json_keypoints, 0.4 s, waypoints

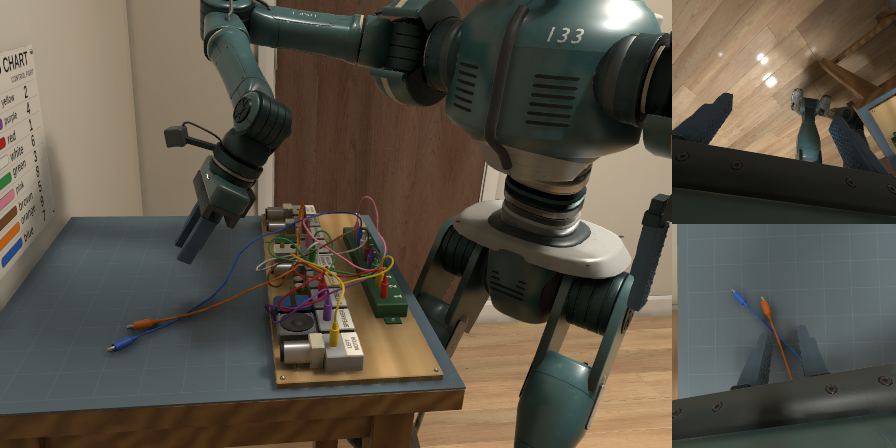R 477 -264 108, 40 -31 -86, -46 -88 10, 29. L 379 334 227, 0 0 -100, 0 -100 0, 110. Base. Camera 862 368 444, -68 -63 -37, -69 72 5
{"right": {"points": [428.8, -227.5, 212.1, 488.0, -242.7, 105.9, 465.3, -286.2, 111.0]}, "left": {"points": [379.3, 333.7, 347.2, 379.4, 268.7, 227.2, 379.3, 398.7, 227.1]}, "base": [0.0, 0.0, 0.000]}

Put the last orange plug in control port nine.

{"right": {"points": [461.1, -230.3, 144.5, 547.1, -250.9, 59.7, 522.8, -293.7, 59.7]}, "left": {"points": [379.2, 333.6, 347.3, 379.2, 268.5, 227.3, 379.2, 398.5, 227.2]}, "base": [0.1, 0.0, 0.000]}
